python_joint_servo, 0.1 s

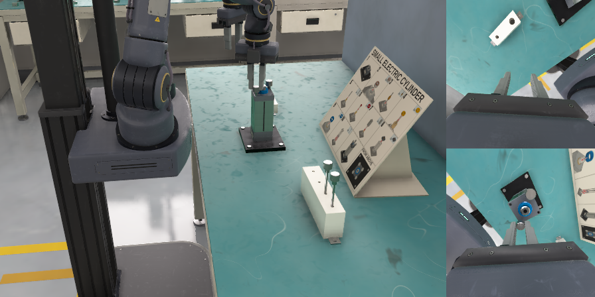R joints -71 38 -48 109 12 54 134, 366 -20 190, 0 0 -100, 91 -41 0, 18. L joints 20 2 19 119 -24 62 -35, 340 273 224, 0 0 -100, -71 -71 0, 43. Torso joints 529. Base. Camera 136 -1270 680, 9 87 -48, 99 -11 -1
right.servo_j([-1.238, 0.662, -0.831, 1.902, 0.207, 0.940, 2.338])
right.gripper.move(0.018)
left.servo_j([0.353, 0.026, 0.327, 2.069, -0.412, 1.074, -0.607])
left.gripper.move(0.043)
torso.move(0.529)
base.move(0.000, 0.000, 0.000)

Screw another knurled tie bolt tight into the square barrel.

right.servo_j([-1.223, 0.654, -0.810, 1.899, 0.189, 0.941, 2.287])
right.gripper.move(0.033)
